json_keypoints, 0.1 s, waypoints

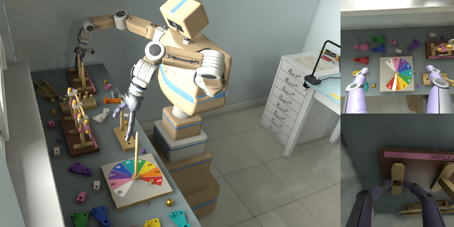R 476 -608 54, 31 0 -95, 1 100 0, 22, tips 0 -20 146, 0 19 146. L 498 376 313, 37 0 -93, 0 -100 0, 126, tips 0 75 146, 0 -74 147. Base. Camera 789 1264 1051, -40 -71 -58, -90 43 9
{"right": {"points": [439.0, -607.6, 168.1, 475.6, -628.7, 53.8, 476.0, -586.5, 54.0], "thumb": [0.0, -20.0, 146.1], "index": [0.0, 18.9, 146.4]}, "left": {"points": [452.9, 376.2, 424.8, 497.7, 303.3, 313.3, 497.6, 449.4, 313.5], "thumb": [0.0, 74.6, 146.0], "index": [0.0, -74.0, 146.6]}, "base": [0.0, 0.0, 0.000]}

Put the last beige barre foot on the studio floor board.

{"right": {"points": [437.3, -606.7, 164.1, 473.9, -620.0, 49.8, 474.1, -593.4, 49.9], "thumb": [0.0, -16.5, 145.1], "index": [0.0, 13.1, 144.8]}, "left": {"points": [453.6, 375.6, 424.9, 497.6, 303.2, 312.9, 497.6, 449.3, 313.7]}, "base": [0.0, -0.8, 0.000]}
